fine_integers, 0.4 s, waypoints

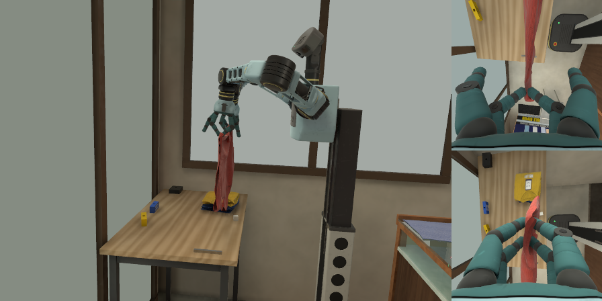R 416 -98 1290, 11 -42 -90, -99 1 -13, 0, tips 19 -5 132, 19 10 132, -19 8 132, -19 -8 132. L 416 186 1297, 11 -8 -99, -99 -4 -11, 112, tips 19 71 129, 19 -70 129, -19 -8 128, -19 8 128. Base. Camera 256 1559 1450, 10 -98 -16, -99 -11 4
41576,-9824,129032,19908,-20641,5762,0,1890,-548,13177,1857,980,13199,-1857,833,13244,-1857,-809,13223,41629,18609,129654,-22426,21644,-2120,11170,1910,7103,12904,1857,-7042,12930,-1857,-757,12790,-1857,796,12803,0,0,0

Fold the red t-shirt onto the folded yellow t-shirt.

39058,-10852,128210,19948,-20678,5663,39,1826,2223,11312,1857,-3040,10304,-1857,-2988,10261,-1857,2959,10341,39152,17502,127727,-22428,21642,-2120,11170,1905,7099,12908,1857,-7009,12877,-1857,496,12110,-1857,-459,12126,4,3,2
